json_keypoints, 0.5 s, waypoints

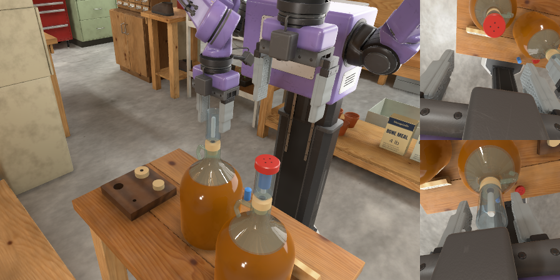R 483 50 347, 0 -1 -100, 0 -100 1, 56. L 530 253 479, 0 0 -100, 0 -100 0, 94. Base. Camera 952 490 692, -62 -59 -52, -70 71 2
{"right": {"points": [482.8, 51.1, 467.3, 482.9, 88.5, 347.1, 482.6, 12.3, 347.6]}, "left": {"points": [529.9, 252.8, 598.9, 530.0, 195.8, 478.9, 529.9, 309.8, 478.9]}, "base": [0.0, 0.0, 0.000]}

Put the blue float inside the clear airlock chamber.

{"right": {"points": [459.3, 50.0, 506.4, 459.1, 82.5, 386.2, 460.1, 16.3, 386.5]}, "left": {"points": [529.7, 252.6, 598.9, 529.8, 195.7, 478.9, 529.8, 309.7, 478.9]}, "base": [0.1, 0.0, 0.000]}
